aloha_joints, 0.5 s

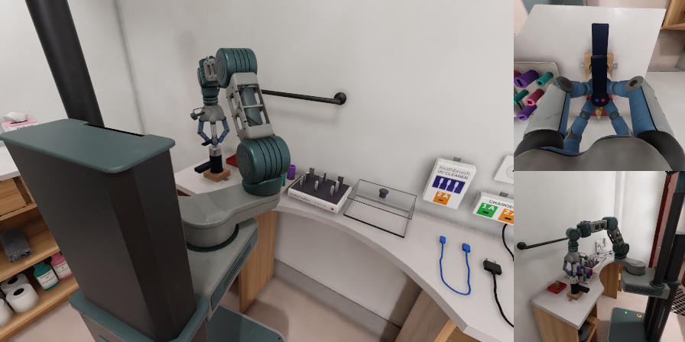R joints 33 -86 29 79 8 69 10, 491 260 983, 7 1 -100, 82 57 7, 26, tips 0 -23 156, 25 0 157, 0 22 156, -21 0 156. Torso joints 573. Base. Camera -326 -307 1351, 81 36 -47, 41 -91 1
[0.570, -1.502, 0.504, 1.380, 0.148, 1.201, 0.180, 0.16, 0.000, -0.023, 0.156, 0.025, 0.000, 0.157, 0.000, 0.022, 0.156, -0.021, 0.000, 0.156, 0.573, 0.000, 0.000, 0.000]

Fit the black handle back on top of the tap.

[0.574, -1.505, 0.514, 1.390, 0.141, 1.182, 0.186, 0.06, 0.000, 0.007, 0.137, -0.021, 0.002, 0.123, -0.002, -0.022, 0.122, 0.020, 0.002, 0.125, 0.573, 0.000, 0.000, 0.000]
